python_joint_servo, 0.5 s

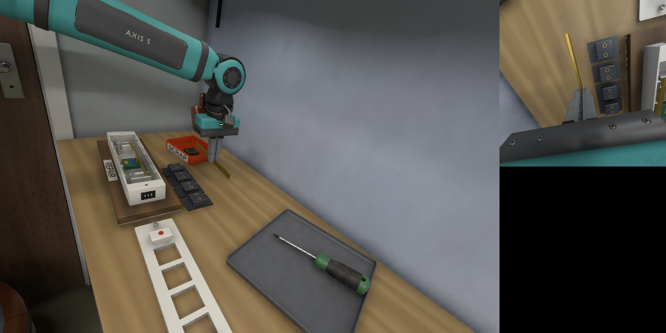R joints -9 12 91 0 76 -92, 768 117 103, 0 0 -100, -98 -21 0, 3. Camera 584 -435 389, 43 78 -45, 90 -39 19
arm.servo_j([-0.164, 0.210, 1.591, -0.002, 1.333, -1.613])
arm.gripper.move(0.003)

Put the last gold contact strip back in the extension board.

arm.servo_j([-0.271, 0.016, 1.812, -0.001, 1.311, -1.506])
arm.gripper.move(0.000)
